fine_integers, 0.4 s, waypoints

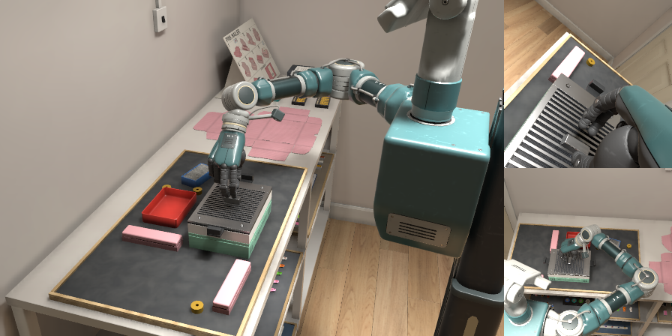R 467 -56 135, -1 -1 -100, -14 99 -1, 27, tips 15 26 124, 24 68 125, 6 67 125, -10 40 66, -22 39 59. Base. Camera 21 855 743, 35 -81 -48, -91 -41 2
46659,-5609,13498,2247,-31228,139,2700,1482,2566,12402,2356,6784,12526,632,6748,12521,-979,4015,6602,-2162,3942,5919,0,0,0

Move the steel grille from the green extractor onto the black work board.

46912,-5506,12743,2152,-31248,-28,2699,1528,2579,12384,2341,6826,12552,629,6745,12464,-984,4017,6669,-2147,3950,5916,-1,-3,-2
